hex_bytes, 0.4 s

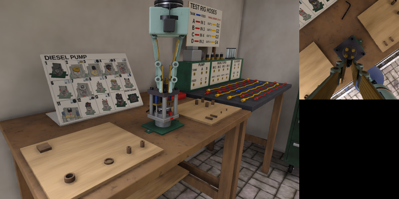R 56 122 640, -1 100 0, 100 1 -1, 19. Camera 283, 0 26 97, 100 -1 0

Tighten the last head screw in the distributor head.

7038037FE800800802E4F
